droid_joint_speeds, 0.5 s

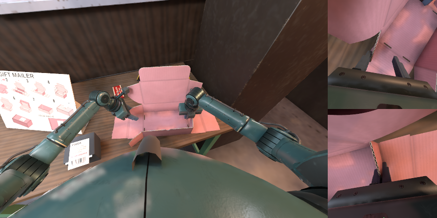R joints 36 27 -53 84 36 -81 43, 502 -172 797, 20 0 -98, -2 -100 0, 2. L joints 32 27 -40 82 58 -68 -39, 520 118 833, 21 -47 -86, -92 -40 0, 60. Torso joints 464. Base. Head -5 52. Camera 102 -6 1385, 62 -6 -78, -9 -100 0

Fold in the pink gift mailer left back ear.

[0.00, 0.00, 0.00, 0.00, 0.00, 0.00, 0.00, 0.99, -0.12, -0.05, -0.06, 0.29, -0.42, -0.07, 0.67, 0.46, 0.000, 0.000, 0.000, 0.000, 0.00, 0.00]
